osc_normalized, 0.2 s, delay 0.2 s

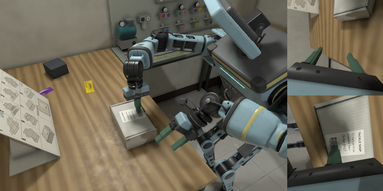R 589 -80 905, -2 22 -98, 99 11 0, 0. L 560 191 978, 70 -5 -71, -71 5 -70, 80. Base. Camera 766 579 1550, -23 -74 -63, -95 30 -1

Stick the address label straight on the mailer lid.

[0.000, -0.101, 0.185, 0.000, 0.000, 0.000, 0.27, 0.000, 0.000, 0.000, 0.000, 0.000, 0.000, -0.46, 0.000, 0.000, 0.000]
